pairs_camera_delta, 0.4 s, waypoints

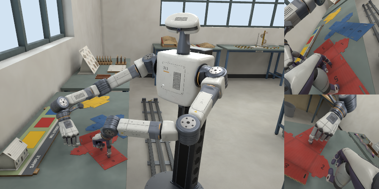R -339 260 1083, 0 95 33, 62 26 -74, 5, tips 17 32 106, 18 61 108, 6 43 74, -10 40 66, -21 39 60. L -186 285 1088, -2 94 35, 61 29 -74, 45, tips 13 -6 124, 15 -89 124, 6 -43 75, -10 -40 66, -21 -39 60. Base. Camera 673, 2 -93 -36

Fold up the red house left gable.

R: position x=+70 y=-22 z=+58 rotation rx=-0.1 ry=-0.3 rz=-0.6 thumb thumb_x=+0 thumb_y=+0 thumb_z=+0 index index_x=+0 index_y=+0 index_z=+0 middle middle_x=+0 middle_y=+0 middle_z=+0 ring ring_x=+0 ring_y=+0 ring_z=+0 little little_x=+0 little_y=+0 little_z=+0 | L: position x=+2 y=+13 z=+2 rotation rx=+0.1 ry=+0.4 rz=-0.3 grip=+5 thumb thumb_x=-2 thumb_y=+4 thumb_z=+0 index index_x=+1 index_y=+1 index_z=+0 middle middle_x=+0 middle_y=+0 middle_z=+0 ring ring_x=+0 ring_y=+0 ring_z=+1 little little_x=+0 little_y=+0 little_z=-1 | base forward=+0 left=+0 turn_left=+0.0
